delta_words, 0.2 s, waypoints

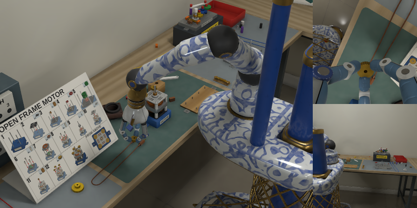R -78 1127 1254, -6 100 -2, -76 -3 65, 18, tips 0 -16 146, 16 9 146, -15 8 146. Base. Camera 1257, 0 61 79, 100 0 0

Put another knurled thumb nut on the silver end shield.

R right 32 up 18 away 39 cw 1 tipright 1 close 15t500512495i485491491m516491491 B500500500
